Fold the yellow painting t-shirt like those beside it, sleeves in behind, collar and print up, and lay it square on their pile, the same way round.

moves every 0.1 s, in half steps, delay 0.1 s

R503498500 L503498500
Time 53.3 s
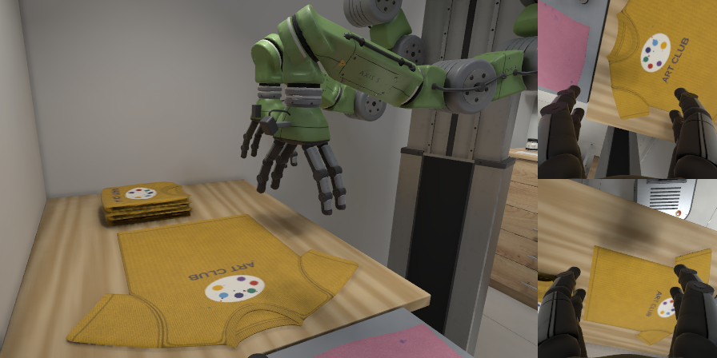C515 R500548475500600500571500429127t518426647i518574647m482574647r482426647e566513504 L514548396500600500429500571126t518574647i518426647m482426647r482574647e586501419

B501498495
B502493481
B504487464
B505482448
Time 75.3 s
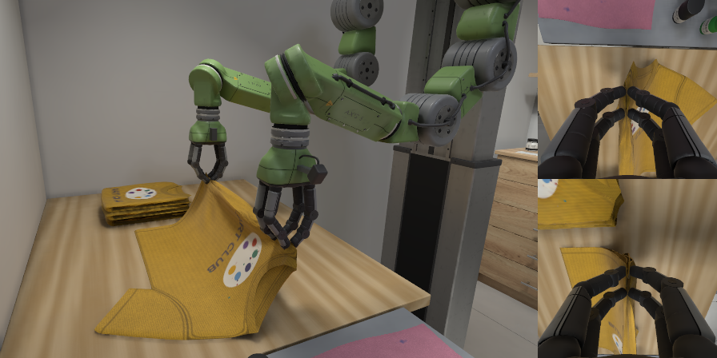C515 R461564477498600498589503546001t518493646i518510646m482507646r482492646e531511513 L508564386498600498411497454000t519507647i518491648m482491647r482508647e577517423

R527526513498500504500 L527526513498500504500
R527526513498500504500 L525526514496500505500
R527526513498500504500 L527526513496500505500
R525526514497500507500 L527526513498500504500
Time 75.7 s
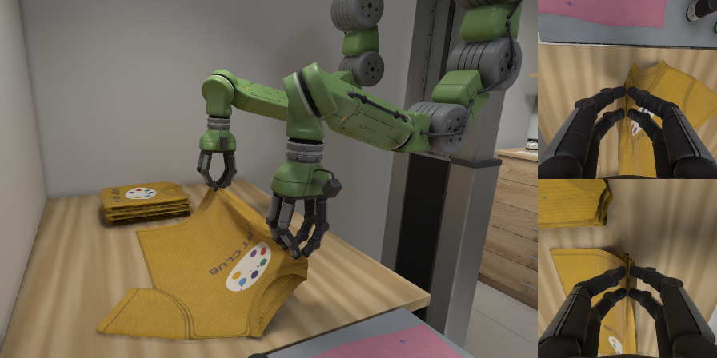C515 R466570480495600497589506546001t518493646i518510646m482507646r482492646e538515516 L514570389495600497411494454000t519507647i518491648m482491647r482508647e584522427

R525526514497500507500 L525526511499500506500
R525526514498500504500 L525526511497500507500
R524526512498500504500 L524526512496500505500
R524526512497500507500 L524526512496500505500
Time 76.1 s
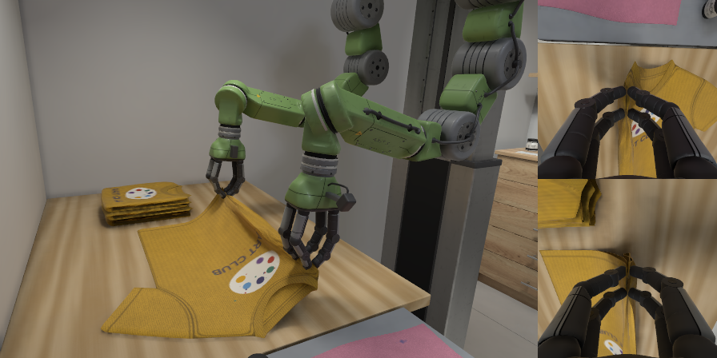C515 R471575483491599495588510546001t518493646i518510646m482507646r482492646e546519520 L519575391491599495412489454000t519507647i518491648m482491647r482508647e592525431

R523526511497500507500 L524526512496500505500
R523526511497500507500 L523526511497500507500
R523526511495500506500 L523526511497502507500
R523524511496500505500 L521524509497500507500
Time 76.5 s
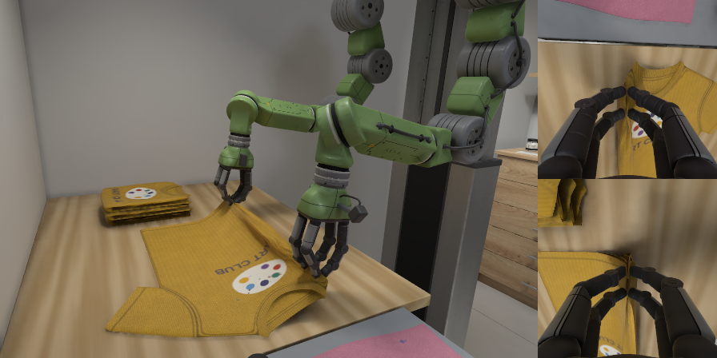C515 R476582485486599493588516546000t518493646i518510646m482507646r482491646e555522524 L524582394486599492412484454000t519507647i518491648m482491647r482508647e601528436

R521522512497500507500 L523522511496500505500
R520522510497502507500 L523520511496500505500
R521520512496500505500 L520518510496500505500
R520516510496500505500 L520518510497500507500
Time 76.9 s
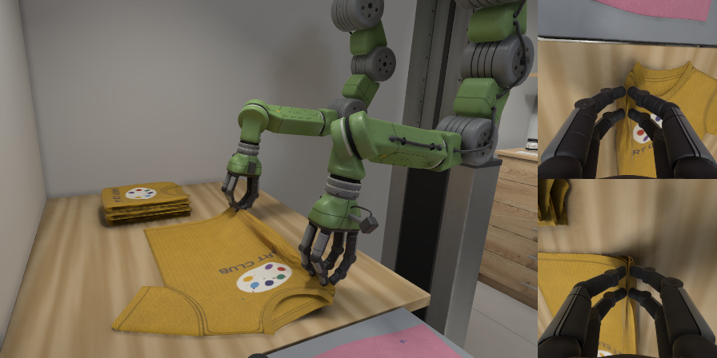C515 R480587487482598491587520545000t518493646i518510646m482507646r482491646e560523527 L527586396483598490413480455000t519507647i518491648m482491647r482508647e606528439

R521514512498500504500 L520514510
R520512510498500504500 L523514511498500504500
R520510510498500504500 L520510508
R520510510 L520510510498500504500
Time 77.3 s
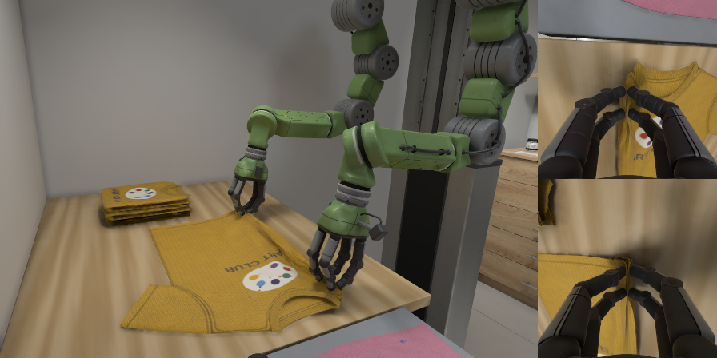C515 R484590489480597489586523545000t518493646i518510646m482507646r482491646e566524530 L531590398479597489414477455000t519507647i518491648m482491647r482508647e612529442

R519508509500500503500 L517508510
R515506507 L516506508
R509504506 L511502505
hold
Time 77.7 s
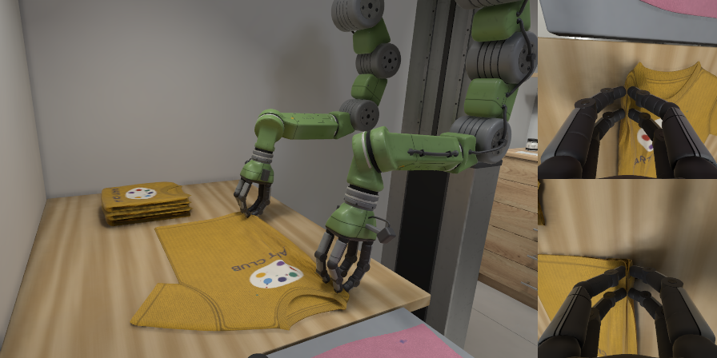C515 R487592491478597488586525545000t518493646i518510646m482507646r482491646e570524532 L535592400478597488414475456000t519507647i518491648m482491647r482508647e616528445

hold
L500500500
hold
hold
hold
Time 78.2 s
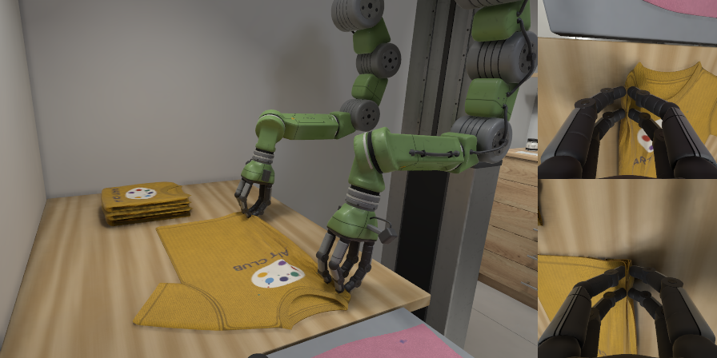C515 R487592491478597488586525545000t518493646i518510646m482507646r482491646e570524532 L535592400478597488414475455000t519507647i518491648m482491647r482508647e616528445

R504500502500500503500 L503500500500500503500
Rt500524484i500465476m500465475r500536474 Lt500473482i500539472m500537474r500461472
R505500504t500503496i500489493m500490493r500511492 L504500502t500495494i500513490m500512491r500487490
R505500504t500481500i500515500m500517500r500485499 L506498501t500518499i500485499m500485499r500516499
R507500503t500476501i500522501m500524501r500477500 L507498503t500523500i500477500m500478500r500523500
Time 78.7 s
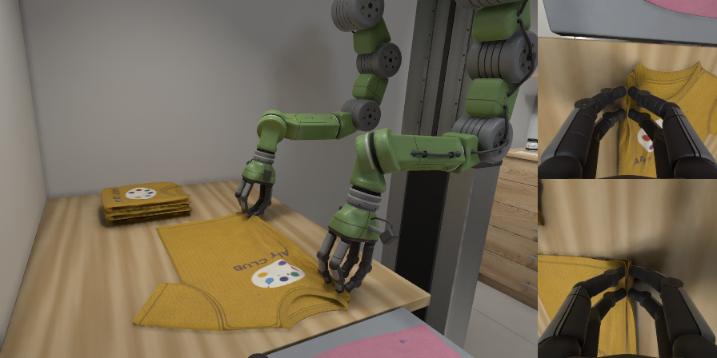C515 R488592491477596488586526545001t518492646i518509645m482507646r482491646e571524532 L535592400477597488414474455001t519508647i518491647m482491647r482508647e617528446

R507498503t500475501i500527502m500528501r500474501 Lt500525501i500473501m500475501r500527501
R507498503t500489500i500515501m500515501r500485501 L505498504t500512500i500485500m500485500r500516500
R505498504t500498500i500505500m500505500r500495500 L508498504t500503500i500495500m500495500r500505500
R508496504r500501501 L508498504t500498500
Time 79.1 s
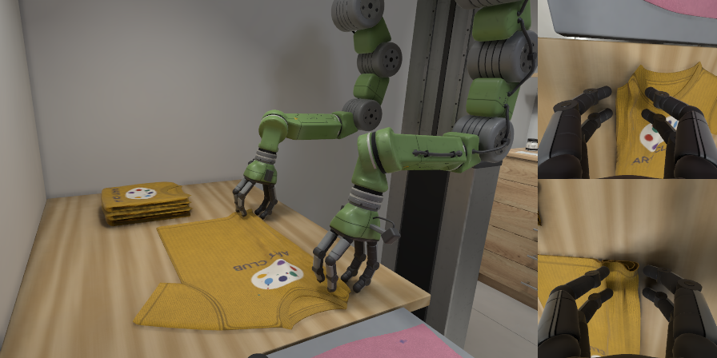C515 R489592492477597488586526545050t518467646i518532646m482533646r482468646e573523533 L536592401477596488414474456049t519533646i518468646m482468646r482533646e618528446

R509496506 L508498504
R511496505m500499500 L511496505i500501500r500499500
R512498506 L512496506m500501500
R512496506 L512496506
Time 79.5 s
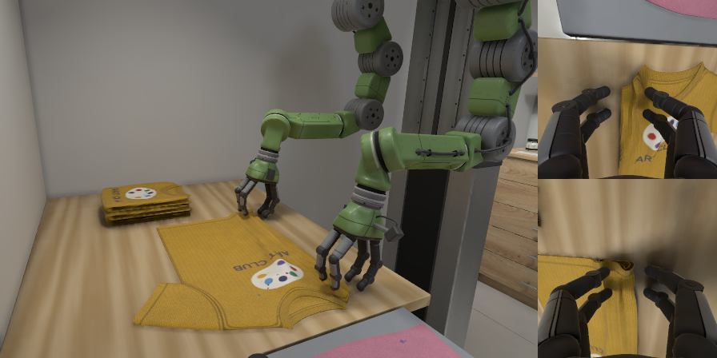C515 R491591493477596488586526545048t518468646i518532646m482532646r482469647e575523534 L538591402477596488414474456047t519531647i518468647m482468646r482532647e620528447

R511494505 L512496506
R511492505 L511494505
R509492506 L508490504
R508486504 L508484504
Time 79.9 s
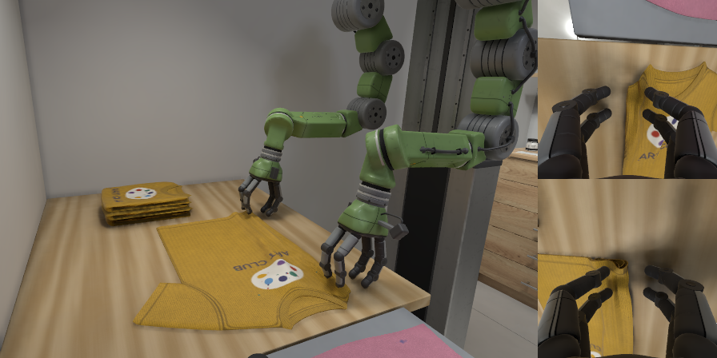C515 R493590494477596488586526545048t518469646i518532646m482531646r482469647e577522535 L540590403477596488414474456047t519531647i518469647m482469646r482532647e622527448

R507480503 L508480504
R504476502500500497500 L504476502502500499500
R499472498 L498474501502500496500
R495470496502500496500 L495470496502500496500
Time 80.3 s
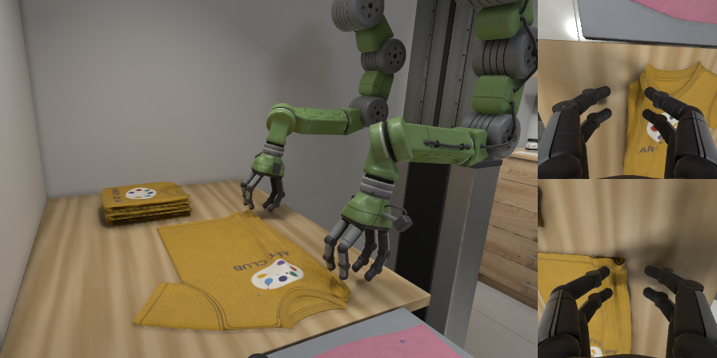C515 R494587495477597488586526545048t518469646i518532646m482531646r482469647e578521535 L542587403477597488414474455047t519531647i518469647m482469646r482532647e623526449

R492470496504500495500 L492468496502500496500
R489472495503500493500 L489472495503500493500
R488476494503500493500 L486476495503500493500
R480478490504500495500 L481480491504500495500
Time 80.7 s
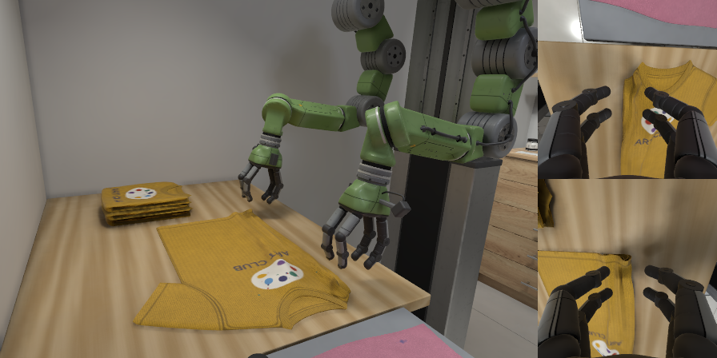C515 R492580494481598490587522545048t518469646i518532646m482531646r482469647e573521533 L540580402481598490413478455046t519531647i518469647m482469646r482532647e618526446

R475482486504500495500 L473484487504500495500
R467484482503500493500 L466484483503500493500
R462486481503500493500 L460484482503500493500
R455488478504500495500 L455488478504500495500
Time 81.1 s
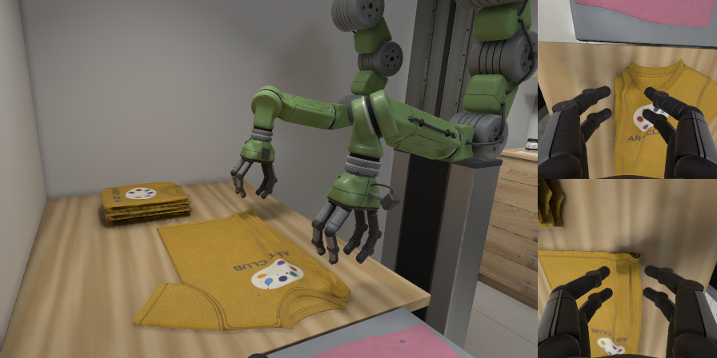C515 R486576490485599492588517545048t518469646i518532646m482531646r482469647e563521528 L534576400485599492413483454046t519531647i518469647m482469646r482532647e608527440

R451490476504500495500 L452490475504500495500
R451490474501500494500 L452490475504500495500
R452492475502500496500 L452492475501500494500
R455496478502500496500 L454496477501500494500
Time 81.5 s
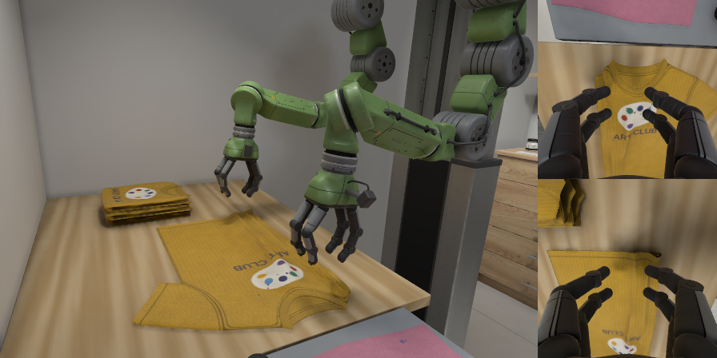C515 R476574485490599494588512546048t518469646i518532646m482531646r482469647e550519522 L523574394489599495412488454046t519531647i518469647m482469646r482532647e595525433

R458498479502500496500 L456500480502500496500
R459500478502500496500 L459500480502500496500
R459502478502500496500 L459500480502500496500
R459502480502500496500 L460502479502500496500
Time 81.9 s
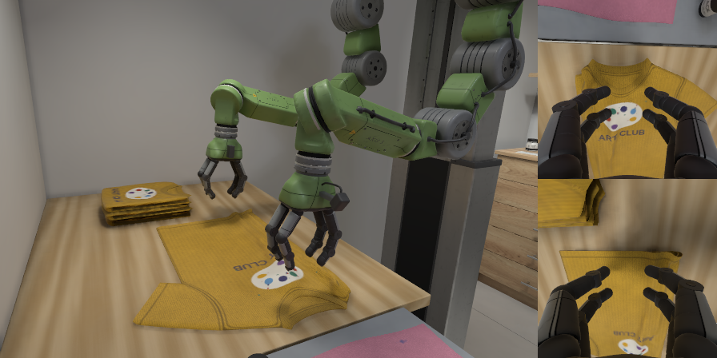C515 R467575480493600496588508546048t518469646i518532646m482531646r482469647e538517516 L514575389494600496412493454046t519531647i518469647m482469646r482532647e584523427

R462504481502500496500 L462506481502500496500
R463506480502500496500 L462506481
R464506481 L463506483502500499500
R466506483500500497500 L466508483502500499500
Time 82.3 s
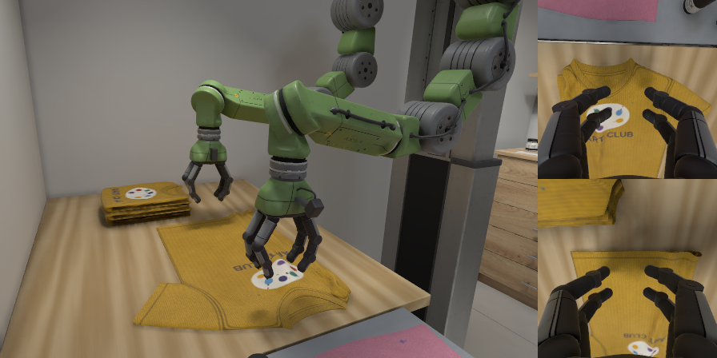C515 R458576475497600498589504546048t518469646i518532646m482531646r482469647e528514511 L505576385496600498411496454046t519531647i518469647m482469646r482532647e574519422

R468508483 L468508483500500497500
R469508485502500499500 L471508487500500497500
R473510487502500499500 L473508487502500499500
R476508488 L477508489
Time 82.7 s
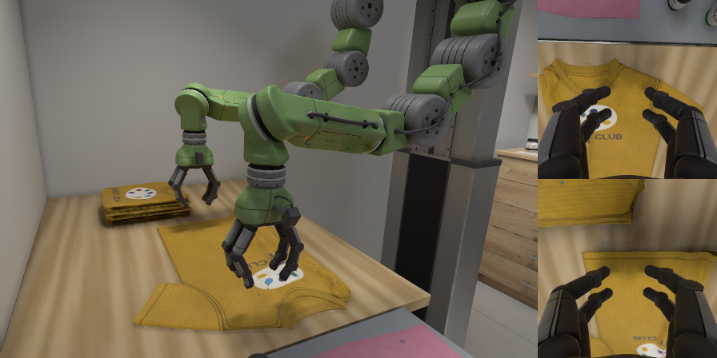C515 R451578472499600499589501546048t518469646i518532646m482531646r482469647e520511507 L498578382499600499411499454046t519531647i518469647m482469646r482532647e566516418

R483508490500500500500 L481506491500500500500
R491502494500500500500 L489502495
L499500498500500500500
hold
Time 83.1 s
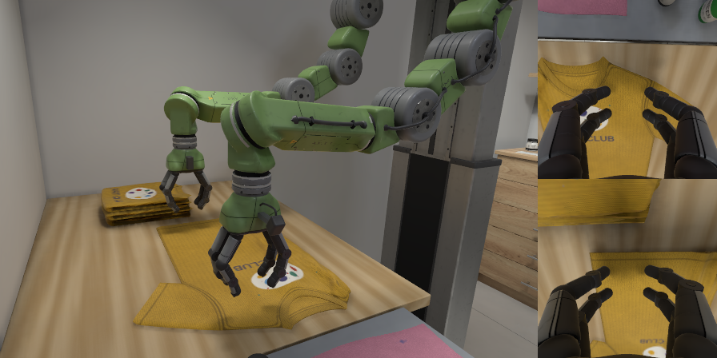C515 R447580470500600500589500546048t518469646i518532646m482531646r482469647e516509505 L494580380499600500411499454046t519531647i518469647m482469646r482532647e563514416

hold
hold
hold
R501506502 L501504502
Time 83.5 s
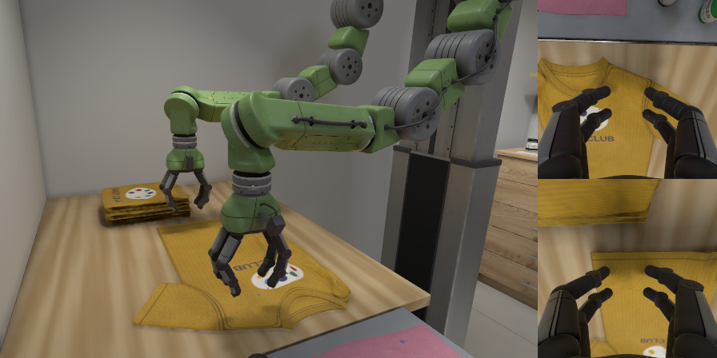C515 R447580470499600500589501546048t518469646i518532646m482531646r482469647e517509505 L494580380499600500411499454046t519531647i518469647m482469646r482532647e563514416

R501512502 L501512502
R504516502 L504516502
R504518502 L504518502
R505520504 L504520502
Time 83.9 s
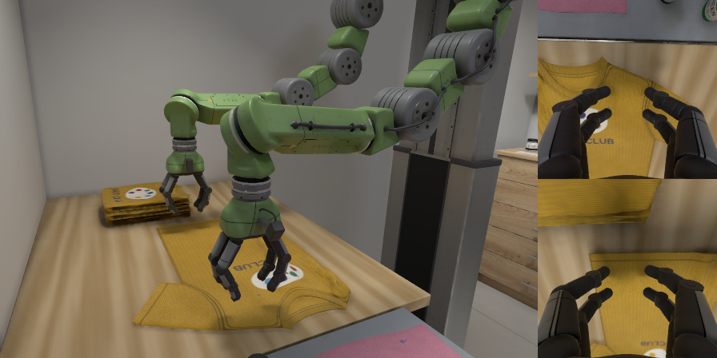C515 R448583470500600500589500546048t518469646i518532646m482531646r482469647e517510505 L494583380500600500411500454046t519531647i518469647m482469646r482532647e563514416

R504520502500500500500 L504522502
R504522502 L505522504500500500500
R506524501 L504522502
R504522502500500500500 L504522502
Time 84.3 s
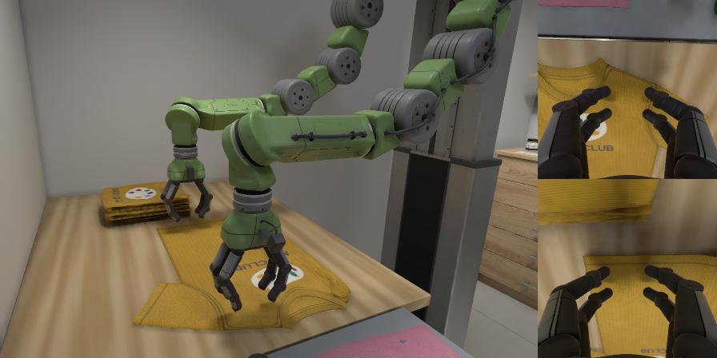C515 R448588470500600500589500546048t518469646i518532646m482531646r482469647e516511505 L495588380500600500411500454046t519531647i518469647m482469646r482532647e563515416

R504520502 L504520502
R504516502 L505518504
R505514504 L504512502
L501504502
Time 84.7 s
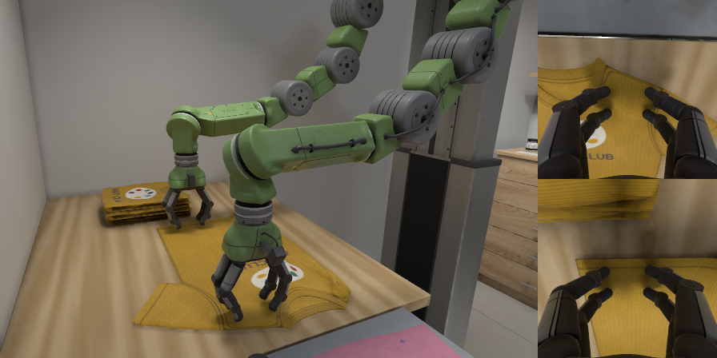C515 R448592470500600500589500546048t518469646i518532646m482531646r482469647e516511505 L495592381500600500411500454046t519531647i518469647m482469646r482532647e563515416

R503500500 L501500502
hold
hold
hold
R501502502 L503500500
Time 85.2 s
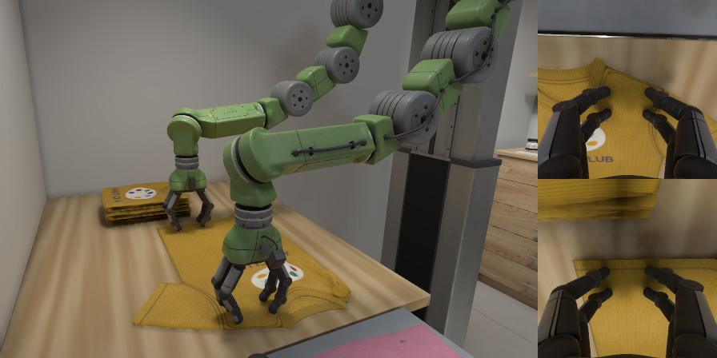C515 R449593470500600500589500546048t518469646i518532646m482531646r482469647e516512505 L495593381500600500411500454046t519531647i518469647m482469646r482532647e563516416

R501508502 L503502500
R503510500 L503504500
R503508500
R504510502i500499501r500499500 L501502502
